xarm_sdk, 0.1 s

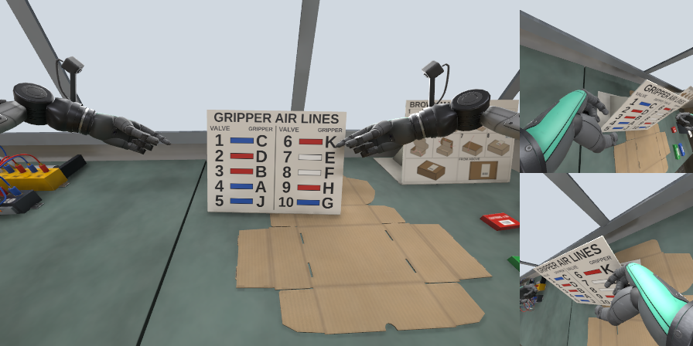R 608 -243 221, -13 94 -32, 87 -5 -49, 25, tips 15 19 124, 15 75 125, 7 44 74, -10 40 66, -22 39 59. L 635 229 221, -24 -92 -32, -86 5 50, 24, tips 15 -19 124, 15 -74 126, 7 -44 74, -10 -40 66, -22 -39 59. Base. Camera 191 -5 430, 81 -4 -58, -4 -100 1
right.set_servo_cartesian([607.6, -243.0, 220.7, -123.1, -53.8, 35.8])
right.set_gripper_position(220)
right.move_thumb(14.8, 19.3, 124.4)
right.move_index(14.8, 74.6, 125.4)
right.move_middle(6.7, 43.8, 74.1)
right.move_ring(-9.7, 39.9, 66.0)
right.move_little(-21.6, 39.3, 59.2)
left.set_servo_cartesian([635.1, 229.1, 220.7, 122.8, -53.4, -42.0])
left.set_gripper_position(216)
left.move_thumb(14.8, -19.5, 124.1)
left.move_index(15.0, -74.3, 125.6)
left.move_middle(6.6, -43.6, 74.0)
left.move_ring(-9.9, -40.5, 66.2)
left.move_little(-21.5, -39.2, 59.4)
base.move(0.0, 0.0, 0.0)

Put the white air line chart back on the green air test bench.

right.set_servo_cartesian([607.6, -242.0, 221.0, -123.2, -53.8, 35.9])
right.set_gripper_position(219)
right.move_thumb(14.9, 19.2, 124.4)
right.move_middle(6.6, 43.7, 73.6)
right.move_ring(-9.8, 39.8, 66.0)
right.move_little(-21.5, 39.4, 59.3)
left.set_servo_cartesian([635.1, 230.1, 220.5, 122.8, -53.5, -41.9])
left.set_gripper_position(215)
left.move_thumb(14.9, -19.2, 124.2)
left.move_index(14.9, -74.0, 125.2)
left.move_middle(6.6, -42.8, 73.6)
left.move_little(-21.3, -39.2, 59.5)
base.move(0.0, -24.3, 0.0)
